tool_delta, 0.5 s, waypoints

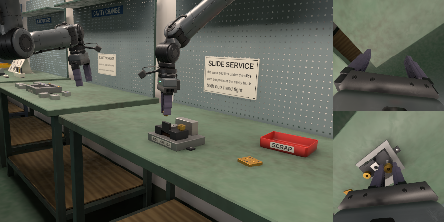R 4 228 1094, 0 100 0, -26 0 97, 25. L -360 157 1358, 15 98 8, -14 10 -99, 94. Base. Camera 336, 0 20 98, 100 -2 0

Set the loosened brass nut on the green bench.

R460546504500500610475 L500500500 B501500500
